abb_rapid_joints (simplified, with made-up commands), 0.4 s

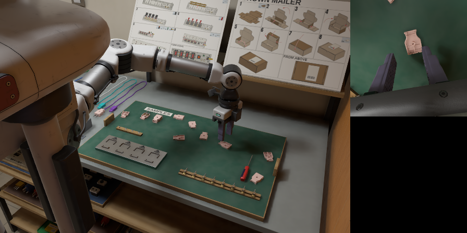R joints -16 99 101 89 80 79 35, 735 -264 876, -1 0 -100, 96 -29 0, 40. Torso joints 634. Base. Camera -130 -481 1505, 76 37 -54, 43 -90 0
MoveAbsJ [-15.7,99.0,101.4,89.4,80.4,78.8,34.7], v10, fine, tool0;
g_MoveTo 39.9;
Set_torso [633.8];
Set_base [0.0,0.0,0.0];

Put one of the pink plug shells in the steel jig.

MoveAbsJ [-14.4,98.1,102.0,87.6,81.0,78.2,33.7], v30, fine, tool0;
Set_base [-0.2,0.1,0.0];
